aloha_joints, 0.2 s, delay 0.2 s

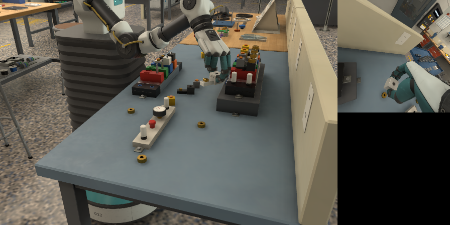R joints 47 17 78 -8 -92 31, 605 -424 160, 0 0 -100, 74 -67 1, 24, tips 15 26 124, 23 65 125, 6 65 125, -10 43 56, -22 41 51. Torso joints 355. Base. Camera 738 -1285 479, -28 84 -46, 95 31 -1
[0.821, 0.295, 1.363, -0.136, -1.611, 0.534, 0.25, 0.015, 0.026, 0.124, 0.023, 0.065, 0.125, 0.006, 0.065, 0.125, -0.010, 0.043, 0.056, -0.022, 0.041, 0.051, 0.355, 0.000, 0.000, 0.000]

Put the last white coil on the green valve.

[0.878, 0.014, 1.303, -0.544, -1.744, 0.818, 0.10, 0.017, 0.054, 0.115, 0.021, 0.051, 0.121, 0.006, 0.052, 0.120, -0.010, 0.043, 0.056, -0.021, 0.041, 0.051, 0.355, 0.000, 0.000, 0.000]
